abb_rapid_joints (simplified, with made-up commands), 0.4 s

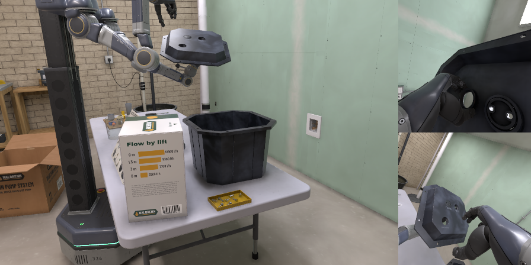R joints 12 65 -9 114 66 -107 7, 430 -51 1237, 22 42 -88, 55 70 46, 69, tips 15 5 125, 24 89 126, 6 89 125, -10 40 67, -22 39 60. L joints -35 56 101 58 101 -85 -22, 602 212 1137, 15 -42 89, -72 -66 -19, 43, tips 18 -18 124, 23 -78 125, 1 -74 125, -10 -43 56, -22 -42 51. Torso joints 592. Base. Camera 495 -1534 1107, 4 96 -28, 100 -5 -4
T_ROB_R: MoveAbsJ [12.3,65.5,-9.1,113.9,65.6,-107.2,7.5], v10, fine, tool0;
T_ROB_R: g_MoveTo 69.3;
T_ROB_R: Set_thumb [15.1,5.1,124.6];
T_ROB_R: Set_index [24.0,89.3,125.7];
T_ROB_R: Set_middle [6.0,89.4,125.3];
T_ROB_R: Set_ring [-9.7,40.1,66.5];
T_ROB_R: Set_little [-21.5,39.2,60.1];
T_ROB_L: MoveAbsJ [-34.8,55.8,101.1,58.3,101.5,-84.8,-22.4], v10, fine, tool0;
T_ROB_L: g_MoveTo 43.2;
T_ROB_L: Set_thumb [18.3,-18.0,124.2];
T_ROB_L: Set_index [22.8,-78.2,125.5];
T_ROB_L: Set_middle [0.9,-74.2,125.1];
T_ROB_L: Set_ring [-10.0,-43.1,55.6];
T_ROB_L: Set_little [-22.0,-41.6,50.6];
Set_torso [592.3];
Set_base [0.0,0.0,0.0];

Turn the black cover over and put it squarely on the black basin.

T_ROB_R: MoveAbsJ [16.2,69.5,-21.2,120.7,67.8,-100.0,20.9], v150, fine, tool0;
T_ROB_R: g_MoveTo 69.7;
T_ROB_R: Set_thumb [15.3,4.8,124.8];
T_ROB_R: Set_index [24.1,89.5,125.7];
T_ROB_R: Set_middle [6.5,89.3,125.4];
T_ROB_R: Set_ring [-9.8,40.2,66.0];
T_ROB_R: Set_little [-21.3,39.1,59.7];
T_ROB_L: MoveAbsJ [-38.8,58.8,105.2,59.8,111.0,-92.6,-18.9], v150, fine, tool0;
T_ROB_L: g_MoveTo 27.4;
T_ROB_L: Set_thumb [22.2,-71.3,98.1];
T_ROB_L: Set_index [20.0,-50.7,118.3];
T_ROB_L: Set_middle [4.9,-44.2,111.1];
T_ROB_L: Set_ring [-10.1,-43.4,55.5];
T_ROB_L: Set_little [-21.5,-41.7,51.0];
